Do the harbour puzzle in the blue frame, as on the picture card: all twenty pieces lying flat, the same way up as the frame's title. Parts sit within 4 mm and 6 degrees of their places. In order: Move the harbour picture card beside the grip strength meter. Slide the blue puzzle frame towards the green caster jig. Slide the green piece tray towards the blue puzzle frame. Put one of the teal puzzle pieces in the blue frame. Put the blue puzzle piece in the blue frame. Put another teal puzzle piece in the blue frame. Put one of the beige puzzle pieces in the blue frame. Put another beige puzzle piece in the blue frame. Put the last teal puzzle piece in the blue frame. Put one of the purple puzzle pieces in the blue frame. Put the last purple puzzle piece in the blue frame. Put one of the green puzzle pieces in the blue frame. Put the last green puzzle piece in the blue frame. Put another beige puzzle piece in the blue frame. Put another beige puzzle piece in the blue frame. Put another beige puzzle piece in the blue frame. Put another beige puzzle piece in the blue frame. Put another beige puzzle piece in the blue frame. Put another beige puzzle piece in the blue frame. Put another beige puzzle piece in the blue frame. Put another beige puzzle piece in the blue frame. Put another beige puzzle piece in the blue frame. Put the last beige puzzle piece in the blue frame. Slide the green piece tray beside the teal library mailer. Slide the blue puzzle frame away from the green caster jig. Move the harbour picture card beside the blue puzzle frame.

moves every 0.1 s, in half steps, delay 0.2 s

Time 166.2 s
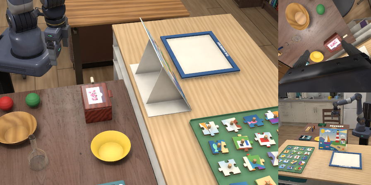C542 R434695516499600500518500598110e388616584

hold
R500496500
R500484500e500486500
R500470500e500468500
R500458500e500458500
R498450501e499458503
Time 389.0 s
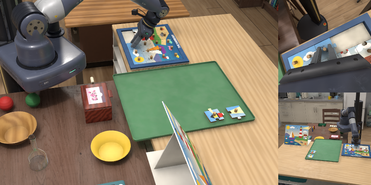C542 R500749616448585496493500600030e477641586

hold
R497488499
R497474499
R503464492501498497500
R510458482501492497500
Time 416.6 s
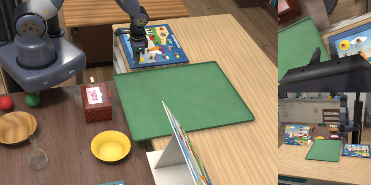C542 R505741566499600500477500597031e465608557

hold
R497500499500500500500
hold
hold
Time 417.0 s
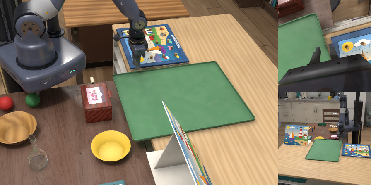C542 R505743565500600500474500596031e466609556

hold
R502510499500502500500
R504520498
R504526498
R500526500
R497524499
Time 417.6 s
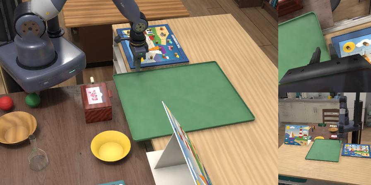C542 R506746565500600500474500597031e468611557

R499518498
R499512498
R500506500
R498502501
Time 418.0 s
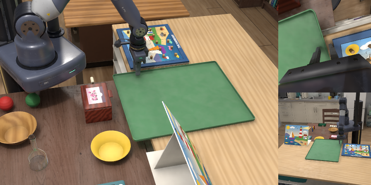C542 R506751565500600500474500597031e472615557

hold
hold
hold
R499500498500500500470
hold
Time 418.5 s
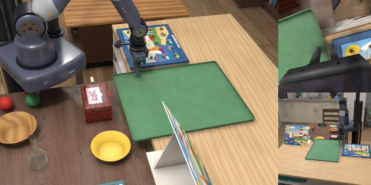C542 R506752565500600500474500597031e472615558

hold
R497498499
hold
hold
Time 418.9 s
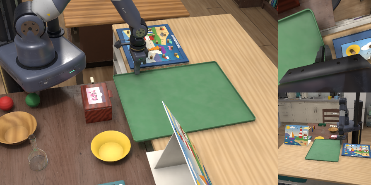C542 R506752565500600500474500597003e472615558

R503498501
R510498502
R524498505501502497500
R536498508
R549498511502498495500
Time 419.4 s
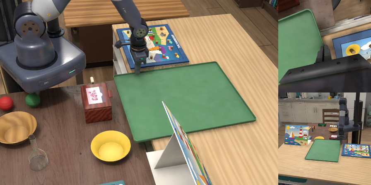C542 R507752566500600500474500597003e472616558

R559498513501498493500
R566498514501498493500
R566498516503496492500
R564498515502496490500
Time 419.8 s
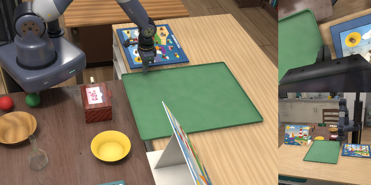C542 R519752568502600500476500597003e476621558

R564498515502498490500
R565498517503498492500
R566498514503498492500
R566498514501498493500
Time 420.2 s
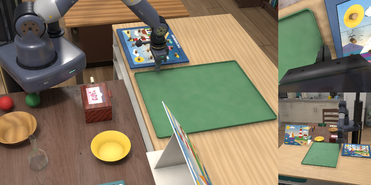C542 R531752571505600501475500597003e479625559

R564498515501498493500
R566498514502498490500
R566498510502498490500
R566496505503498492500
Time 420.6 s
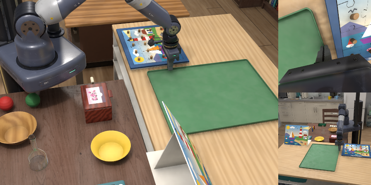C542 R546752574508600502476500597003e483632560

R565496499503498492500
R558496483503498492500
R546496462501498493500
R534496445500498491500
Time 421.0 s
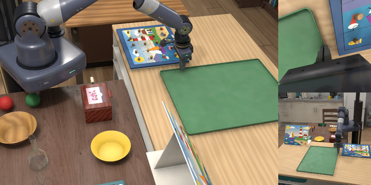C542 R562752575512599503475500597003e488643559

R526496440502500490500
R520496436503502492500
R517496435501502493500
R516496434501502493500
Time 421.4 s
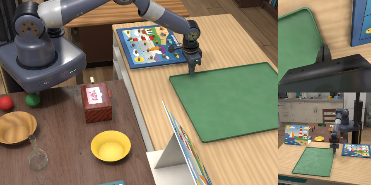C542 R569752565516599504473500596003e490645553

R514496434503502492500
R514496434503504492500
R514496434501504493500
R514496434501502493500
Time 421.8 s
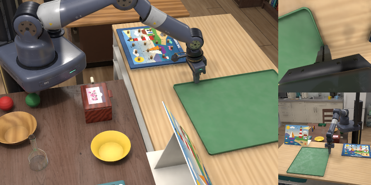C542 R572752549520598506473500596003e491646543

R514496434503502492500
R514496434503502492500
R515496436501502493500
R515496436501502493500
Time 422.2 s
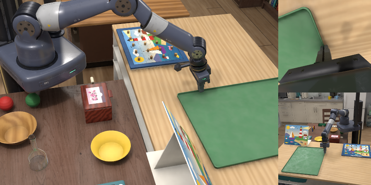C542 R575752536523597506474500596003e491648536

R515496436503502492500
R514496434503502492500
R514496434501502493500
R514496434500502491500
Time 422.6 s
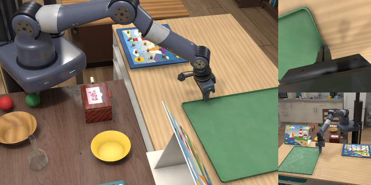C542 R579752522526596507474500596003e491651528

R515496436502502490500
R514496439
R511496447502502495500
R508496459501502493500
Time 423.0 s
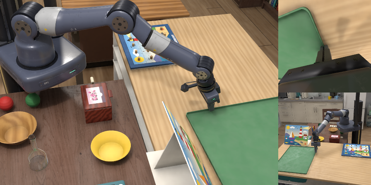C542 R582752507530595508473500596003e491657520

R507496471
R503496483
hold
hold
